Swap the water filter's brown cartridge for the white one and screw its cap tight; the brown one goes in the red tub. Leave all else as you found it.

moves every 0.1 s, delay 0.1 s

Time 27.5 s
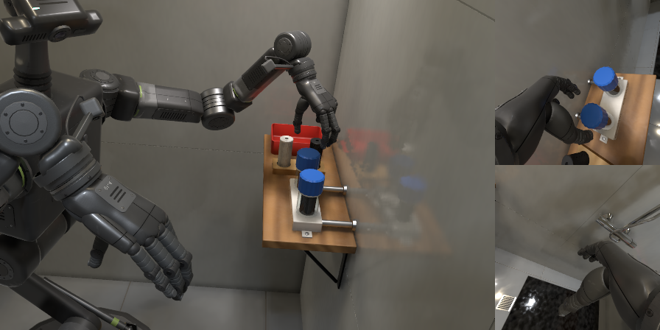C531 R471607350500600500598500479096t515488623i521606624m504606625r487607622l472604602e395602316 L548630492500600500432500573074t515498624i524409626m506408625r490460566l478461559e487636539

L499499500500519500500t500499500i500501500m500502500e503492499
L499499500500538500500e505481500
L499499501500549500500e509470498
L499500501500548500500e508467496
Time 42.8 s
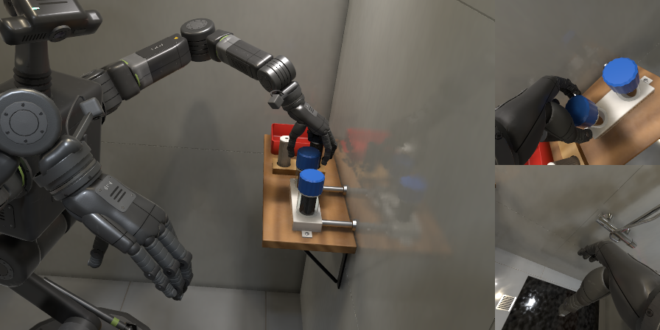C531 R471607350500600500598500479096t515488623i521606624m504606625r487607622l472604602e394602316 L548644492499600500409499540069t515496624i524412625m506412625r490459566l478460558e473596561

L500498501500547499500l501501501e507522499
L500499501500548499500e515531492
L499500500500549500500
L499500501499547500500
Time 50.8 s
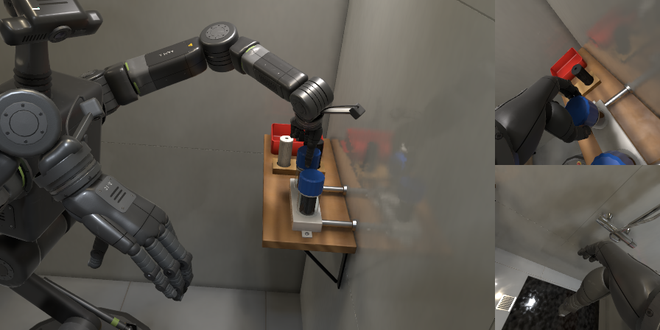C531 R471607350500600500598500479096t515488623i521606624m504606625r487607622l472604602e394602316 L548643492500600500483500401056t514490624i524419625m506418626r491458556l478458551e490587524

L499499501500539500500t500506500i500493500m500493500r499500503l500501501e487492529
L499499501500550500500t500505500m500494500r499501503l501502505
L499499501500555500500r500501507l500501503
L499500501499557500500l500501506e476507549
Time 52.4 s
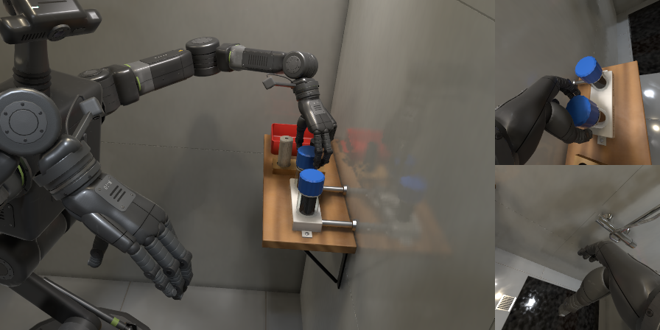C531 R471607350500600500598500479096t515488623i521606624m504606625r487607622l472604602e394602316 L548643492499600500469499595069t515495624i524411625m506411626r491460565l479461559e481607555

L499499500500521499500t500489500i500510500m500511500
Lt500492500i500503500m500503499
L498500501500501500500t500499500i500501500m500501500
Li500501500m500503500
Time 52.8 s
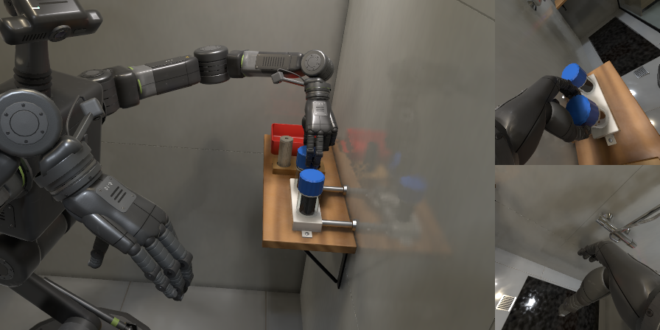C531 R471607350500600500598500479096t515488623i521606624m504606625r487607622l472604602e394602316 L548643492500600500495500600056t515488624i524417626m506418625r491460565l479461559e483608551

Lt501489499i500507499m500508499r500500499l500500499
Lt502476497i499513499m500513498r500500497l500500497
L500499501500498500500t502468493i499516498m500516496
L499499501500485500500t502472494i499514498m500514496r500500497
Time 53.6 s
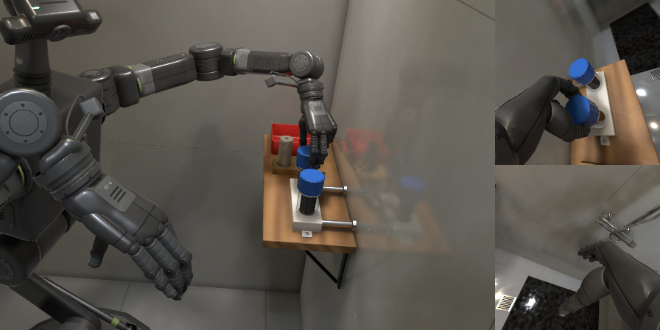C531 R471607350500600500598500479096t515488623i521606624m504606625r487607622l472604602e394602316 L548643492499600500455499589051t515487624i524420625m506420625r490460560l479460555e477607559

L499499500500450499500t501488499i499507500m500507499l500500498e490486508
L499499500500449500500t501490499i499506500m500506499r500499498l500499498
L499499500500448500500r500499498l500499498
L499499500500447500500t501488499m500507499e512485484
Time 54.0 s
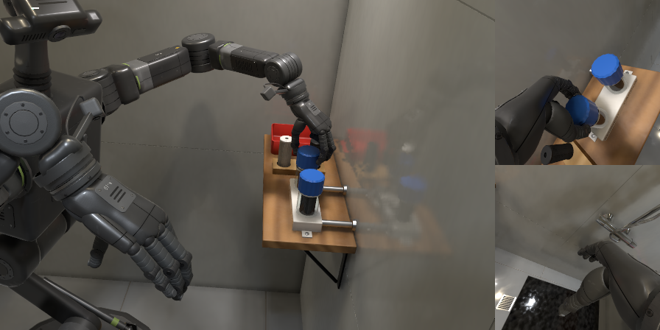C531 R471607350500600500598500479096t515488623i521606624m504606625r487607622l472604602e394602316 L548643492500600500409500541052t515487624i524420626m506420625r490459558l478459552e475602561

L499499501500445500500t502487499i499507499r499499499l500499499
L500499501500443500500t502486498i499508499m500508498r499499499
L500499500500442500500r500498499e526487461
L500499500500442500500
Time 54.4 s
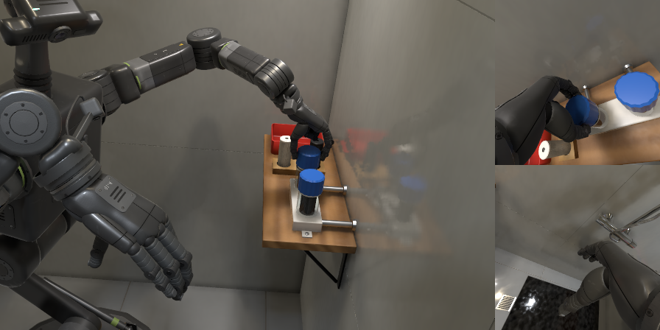C531 R471607350500600500598500479096t515488623i521606624m504606625r487607622l472604602e395602316 L548643492500600500405500469052t515488624i524420625m506421625r490458556l478458551e482596549

L499498500500441500500t501484498m500507499r500499500e525489452
L499499500500443500500e521484450
Re500500500 L499499500500448501500e514477450
L499498500500456501500t502489499i499505499m500505499e508476455
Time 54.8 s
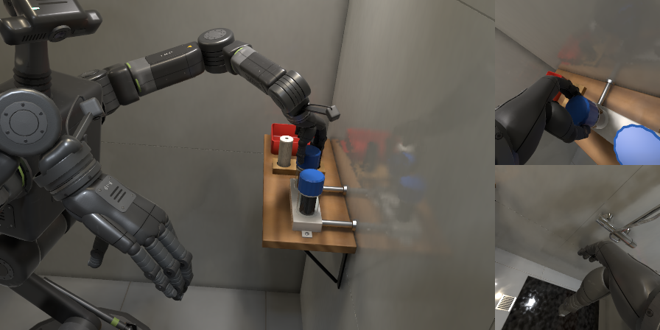C531 R471607350500600500598500479096t515488623i521606624m504606625r487607622l472604602e394602316 L548643492500600500453500412052t514488624i524420625m506421625r490457556l478458551e489590531

Re501501500 L499497500500473500500t501497500i500501500m500502500
Lt501501500i500499500m500499500e500492488
L499498501t501502500i500499500
L499497501499505500500t500502500i500498500m500499500
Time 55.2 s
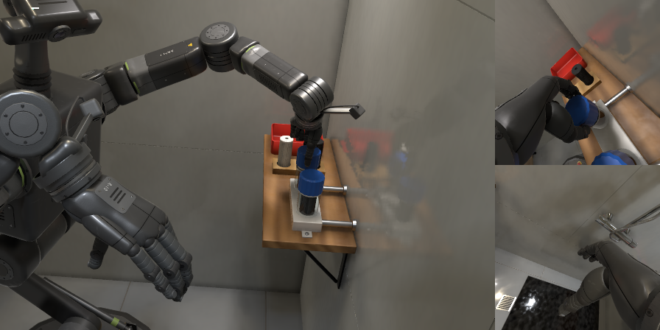C531 R471607350500600500598500479096t515488623i521606624m504606625r487607622l472604602e395602316 L548643492500600500484500401055t514489624i524419625m506419625r490457556l478458551e490586523

L499499501500521500500t500503500i500498500m500498500
L500499501500539500500t500506500i500494500m500494500r500501502l500501501
L499499501500553500500i500494500m500492499r500502503l501502503
L499499502499558500500m500494500r500502507l501502506e478501548
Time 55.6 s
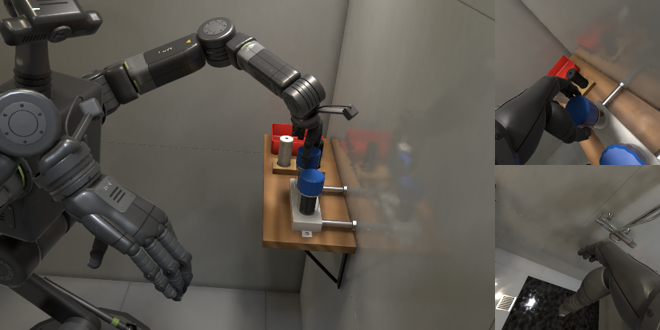C531 R471607350500600500598500479096t515488623i521606624m504606625r487607622l472604602e395602316 L548643491500600500451500413064t514493624i524414625m506415625r490457557l478459552e486585534

L499499502499561500500t501501500m500498500r500500504l500500504
L499499501500561500500r500500503l500501503
L499499500500561500500r500500502l500500502e475518544
L499500501499558500500
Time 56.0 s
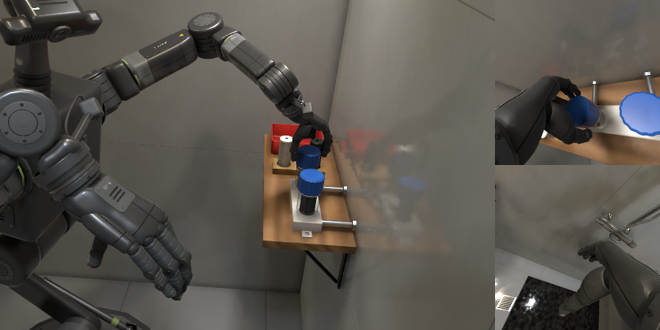C531 R471607350500600500598500479096t515488623i521606624m504606625r487607622l472604602e395602316 L548643492500600501403500476069t515495624i524412625m506411625r490458562l478460557e477589553

L499499501499554500500r500500502l501500502e482516527
L500499502499550500500r500500502
L500498501499548500500
L500500501499546500500r500501501l500500501
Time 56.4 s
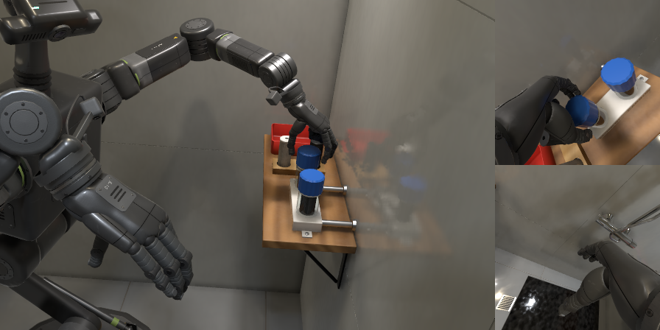C531 R471607350500600500598500479096t515488623i521606624m504606625r487607622l472604602e394602316 L548643492499600501411499546069t515495624i524412625m506411625r490459565l479461559e473596561

L500499500499541499500t500495500i500505500m500504500r500501501e508521498
L500500501499525499500t500493500i500506500m500510500
L499500501500510500500m500506500
Lt500494500i500505500m500505500
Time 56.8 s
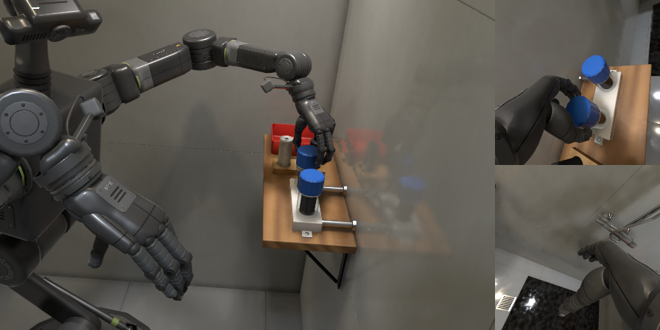C531 R471607350500600500598500479096t515488623i521606624m504606625r487607622l472604602e395602316 L548643492500600500440500580059t515490624i524416625m506417625r490460566l478461560e475601560

L498499500i500505500m500503500
Lt500493500i499503500m500504499
Lt501482498i499508499m500509498r500500497l500500498
Lt503470494i499514498m500514496l501500497
L499499500500488500500t503472495i499513499m500513497r500500497
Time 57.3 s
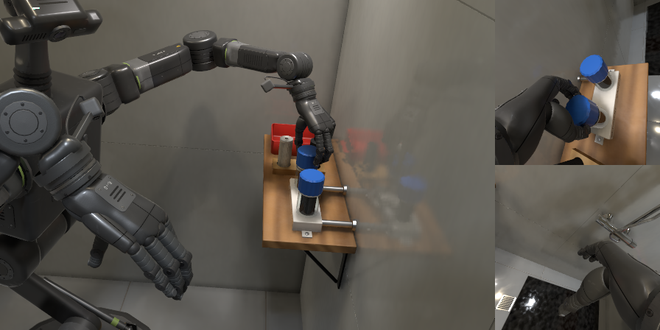C531 R471607350500600500598500479096t515488623i521606624m504606625r487607622l472604602e395602316 L548643492500600500441500581052t514487624i524419625m506420625r490460564l478461559e475601560

L499499500500470500500t503474495i499514498m500514497r500500497l501499497
L499499500500456499500t502477496i499512499m499512498r500500497
L499499500500452499500t502480497i499510499m499510498l500500498
L499499500500452500500t502485498i499508499m500508498r500500497l500500498
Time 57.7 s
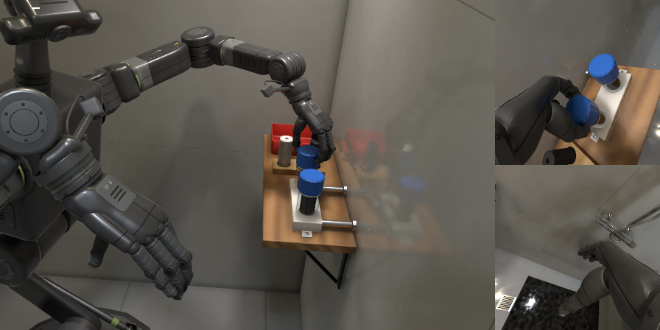C531 R471607350500600500598500479096t515488623i521606624m504606625r487607622l472604602e395602316 L548643492500600500414500551051t514487624i524420625m506420625r490460561l479460555e473598561

L499499500500447500500t503487499i499507500m500507499l500500498
L499499500501441500500t503488499i499506500r500499497l500499498
L500499500501438500500t503488499m500506499l500499498
L500499500501438500500t502488499
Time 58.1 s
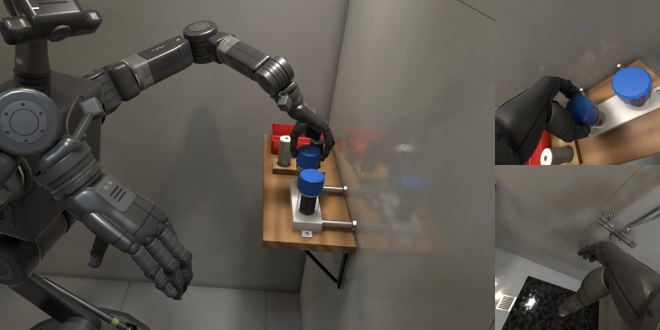C531 R471607350500600500598500479096t515488623i521606624m504606625r487607622l472604602e395602316 L548643492500600499402499480052t515487624i524420626m506420625r490459558l479459553e480592551

L500499500501438500500r499499499l500499498e527487449
L500499500501438500500
L499499500501442500500t503486499m500506499r500499499e520488446
L499499500500450501500e515489451
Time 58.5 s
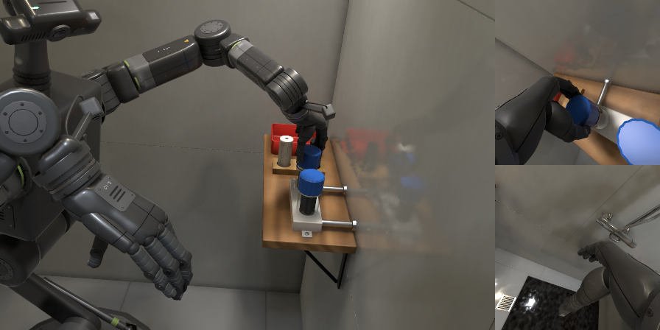C531 R471607350500600500598500479096t515488623i521606624m504606625r487607622l472604602e395602316 L548643492500600500448500414052t514488624i524420626m506421625r490458556l478458551e488589531

L499495500500468500500t503485498m500507499r500499499
L499493501500486500500
L499494501i500507499
Lt500486499
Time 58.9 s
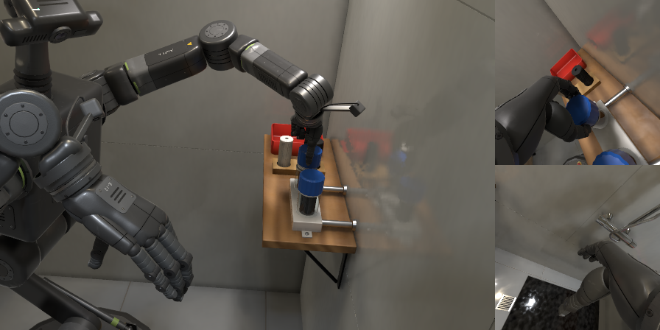C531 R471607350500600500598500479096t515488623i521606624m504606625r487607622l472604602e395602316 L548641492500600500483500401052t516487624i524419626m506420625r490457556l478458550e490586524

hold
hold
L498486502e496487496
L495474503500501500500e490478499
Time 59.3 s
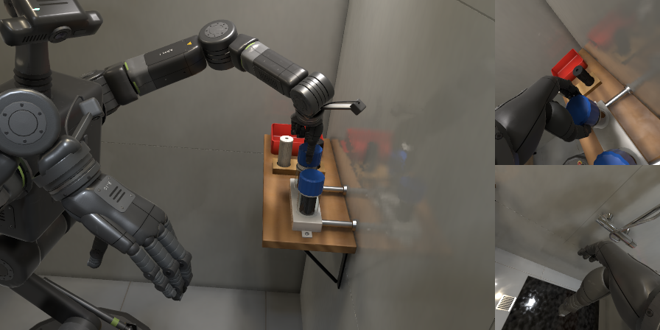C531 R471607350500600500598500479096t515488623i521606624m504606625r487607622l472604602e395602316 L548641491500600500483500401052t516487625i524420625m506420625r490457556l478458550e489585523

L485473507500507500500e485477513
L472485512500514500500
L465495517500518500500
L464500517500518500500
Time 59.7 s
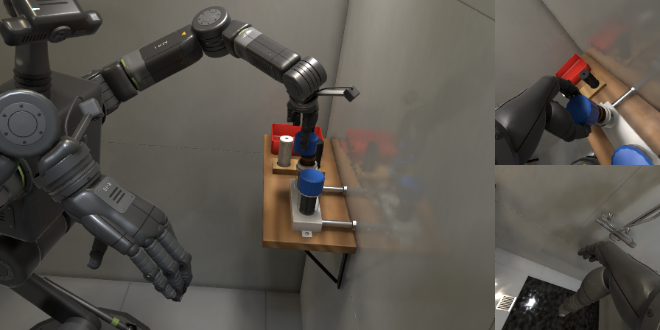C531 R471607350500600500598500479096t515488623i521606624m504606625r487607622l472604602e395602316 L541633495500600500471500404052t516487625i524420625m506420625r490457556l478458550e483578533

L470515514500515501500
L477531510500512501500e491510525
L487545505e501516513
L495551502
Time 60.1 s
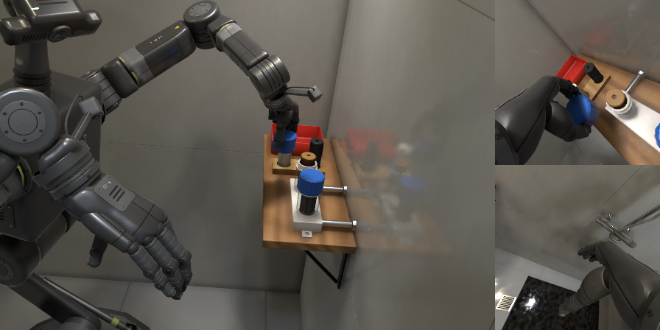C531 R471607350500600500598500479096t515488623i521606624m504606625r487607622l472604602e395602316 L531641500500600500453500412052t516487625i524420625m506420625r490457556l478458550e479581544

L499553501
L500550501
L499541501t500487498m500506499
L499531501
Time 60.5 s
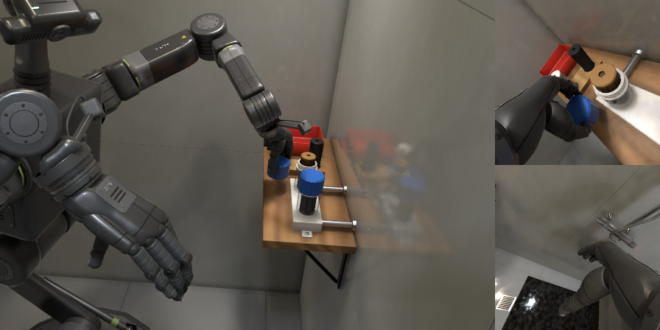C531 R471607350500600500598500479096t515488623i521606624m504606625r487607622l472604602e394602316 L531661500500600500453500412052t515487625i524420625m506420625r490457556l478458550e484590544

L499520501
L499513500t500490499i499505499m500505499
Lt500497500i500502500m500502500
Lt500501500i500499500m500499500
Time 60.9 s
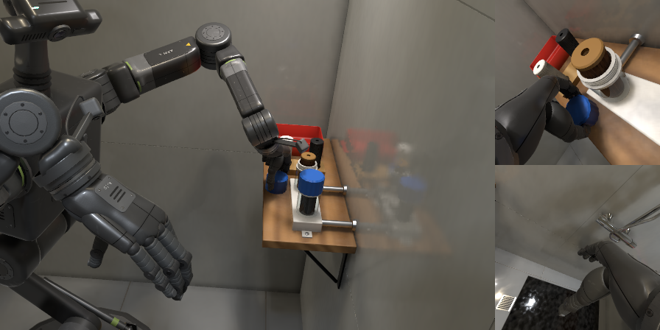C531 R471607350500600500598500479096t515488623i521606624m504606625r487607622l472604602e394602316 L531669500500600500453500412052t515488624i524420625m506420625r490457556l478458550e485593543

Lt500501500i500498500m500498500
Lt500502500i500498500m500498500
Lt500502500i500497500m500497500
Lt500505500i500495500m500494500r500501502l500501501
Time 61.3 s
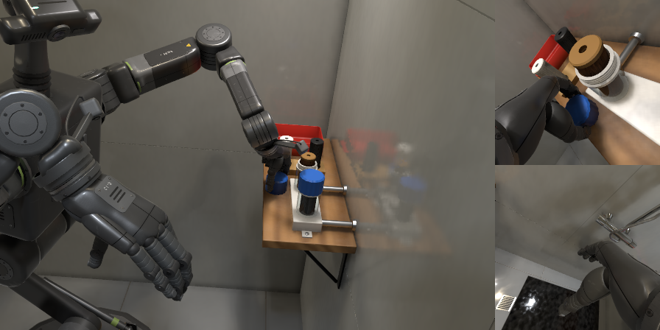C531 R471607350500600500598500479096t515488623i521606624m504606625r487607622l472604602e394602316 L530669500500600500453500412057t515490624i524418625m506418626r490457556l478458550e485593543

L499498501t500506500i500493500m500493500r500503503l501503503
Lr500502506l500501504
Lr500501504l501502504
L500498501r500500503l501501505
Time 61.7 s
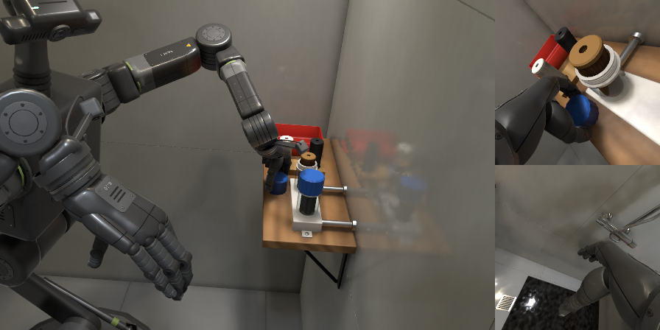C531 R471607350500600500598500479096t515488623i521606624m504606625r487607622l472604602e394602316 L530669500500600500453500412069t515496624i524411625m507411626r490460560l478460554e485593543

Lr500499504l501501504
Lr500500504
L499499501r500500502l500500502
Lr500500502
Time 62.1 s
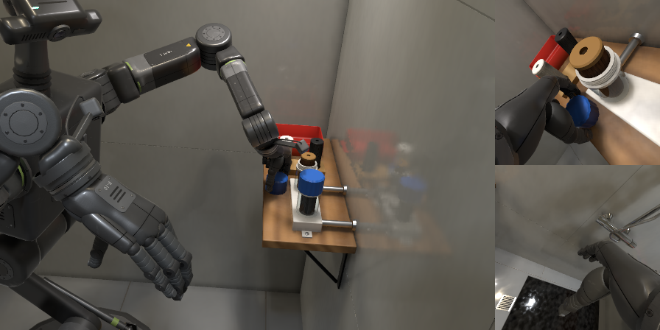C531 R471607350500600500598500479096t515488623i521606624m504606625r487607622l472604602e394602316 L531669500500600500453500412070t515496624i524410625m507411626r490460565l479461558e485593543

hold
L499491501r500500501
L499476501
L499460501500501500500
L499448500500503500500e488476504
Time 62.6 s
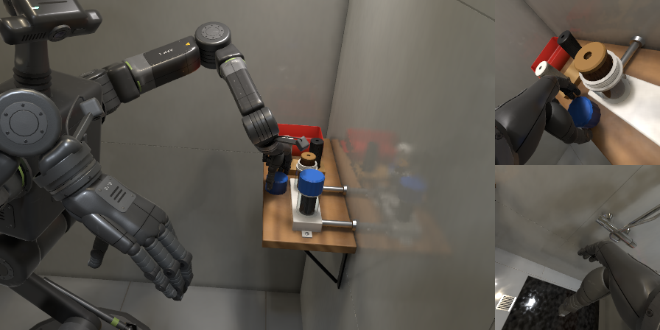C531 R471607350500600500598500479096t515488623i521606624m504606625r487607622l472604602e394602316 L531663500500600500453500412070t515496624i524410625m507411626r490460566l479461559e483590545

L499442500500505500500t500494500i499505500m500505500
L500440501500508500500
L506447499500511500500i500505500m500505500
L517459494500515500500t500497500i500501500m500502499
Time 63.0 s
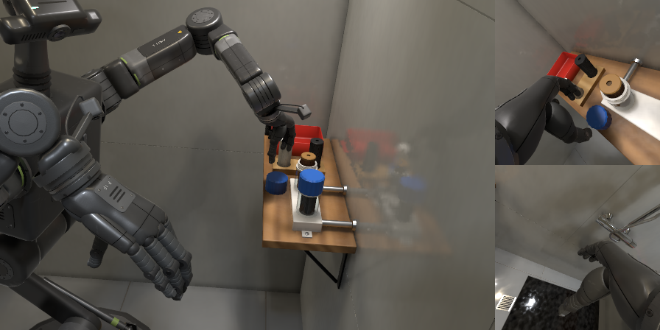C531 R471607350500600500598500479096t515488623i521606624m504606625r487607622l472604602e394602316 L531641500500600500446500416061t515491624i523415625m506415626r490460566l479461559e478581547

L528474488500519500500t501489500i500506500m500506499r500500498l500499499e501491491
L535486485500520500500t500498500i500501500m500501500r500501500l500499500
L534494486500518500500t500491500i500506500m500505500r500500499l500499499
L529497488500514499500t500504500i500499500m500498500r500500501l500500501
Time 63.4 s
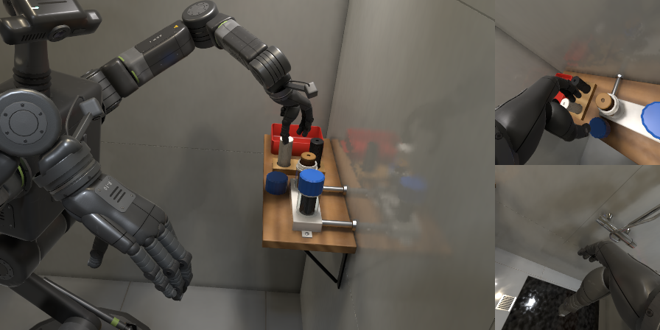C531 R471607350500600500598500479096t515488623i521606624m504606625r487607622l472604602e395602316 L542632495499600500427500432052t515485624i524418625m506419625r490460565l478461559e479580543

L518499493499509499500
L508499497
hold
L499499501500500499500
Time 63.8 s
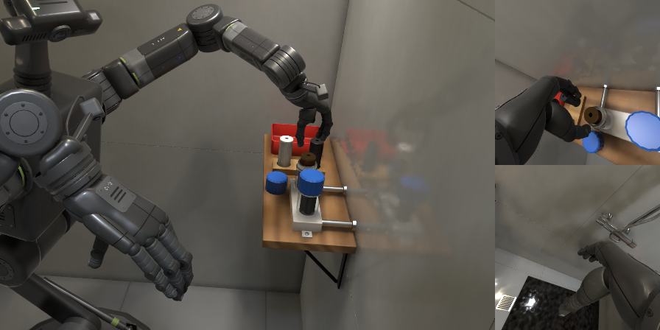C531 R471607350500600500598500479096t515488623i521606624m504606625r487607622l472604602e395602316 L548632492500600500420500440055t515488624i524418625m506418625r490460566l478461560e481581541

hold
L499501501t500497500i500503500m500502500
L499508501t500496500i500502500
L499517501t500488499i500505500m500505500r500500498l501500498
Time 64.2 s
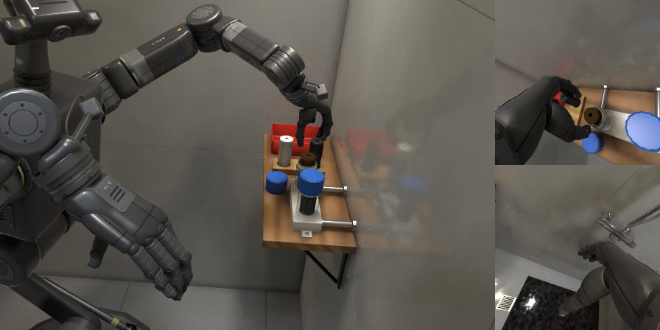C531 R471607350500600500598500479096t515488623i521606624m504606625r487607622l472604602e394602316 L548632492500600500420500440054t515487624i524419625m506418625r490460566l478461560e481581541

L499524501500501500500t500498500i500501500m500501500r500500501l501500500
L499525501t500502500m500501500r500500501e503506500
L498522501r500500501l500500501e503505499
L498517500t500498500i500503500m500502500
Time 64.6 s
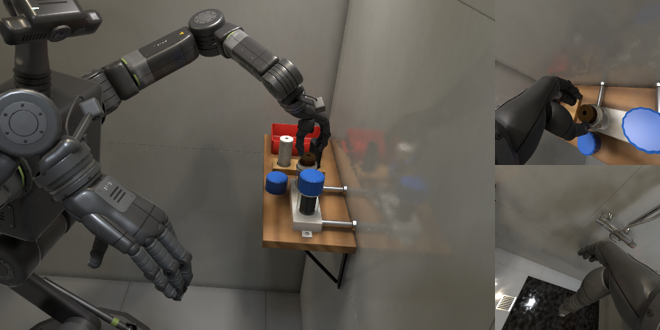C531 R471607350500600500598500479096t515488623i521606624m504606625r487607622l472604602e395602316 L548641492500600500420500441048t515484624i524421625m506421625r490460566l479461559e482584542

L498511500t500491500i500509500m500508500
Lt500489500i500511500m500512500
L500500501t500493499i500503499m500503499r500500499
Lt501483496i499507498m500507498r500500497l500500498
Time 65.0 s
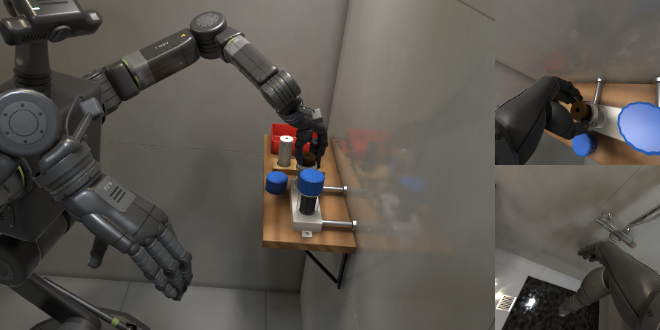C531 R471607350500600500598500479096t515488623i521606624m504606625r487607622l472604602e395602316 L548645492500600500419500441033t515477624i524429626m506429625r490460566l479461560e483585542

Lt502473491i498512497m499510496
Lt503472491i498515497m499513496r500500497l501500497
Lt503472491i498516496m499514496r500500497
L499491501i499517496r500500497l501499498
